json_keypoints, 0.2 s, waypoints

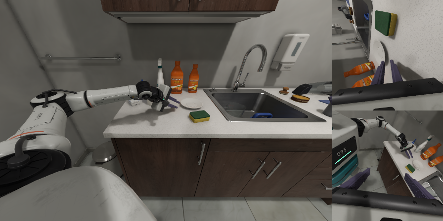R 374 -37 268, -5 76 -65, 95 24 21, 128. L 592 440 48, 83 -1 -56, -56 0 -83, 20. Camera 133 64 359, 60 61 -52, 71 -70 0
{"right": {"points": [379.6, -128.2, 346.4, 303.9, -54.9, 252.8, 444.4, -20.0, 283.5]}, "left": {"points": [492.4, 441.3, 114.9, 580.4, 440.4, 30.9, 603.0, 440.2, 64.2]}}

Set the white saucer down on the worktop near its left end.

{"right": {"points": [379.7, -128.4, 346.4, 304.0, -55.1, 252.8, 444.5, -20.1, 283.5]}, "left": {"points": [520.4, 428.6, 104.6, 608.7, 427.9, 20.9, 631.1, 427.7, 54.2]}}
